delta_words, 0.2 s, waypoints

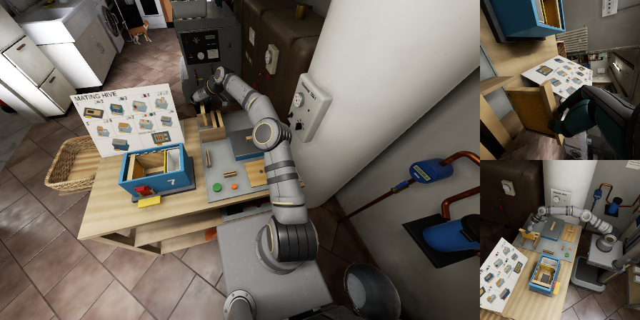R -180 481 668, -14 82 56, -97 0 -24, 6, tips 13 27 104, 13 52 105, 6 37 53. Base. Camera 694, 0 82 58, 100 0 0

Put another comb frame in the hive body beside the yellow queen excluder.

R left 20 up 33 near 35 tipaway 0 close 6t501511497i502489497m500500500 B500500500
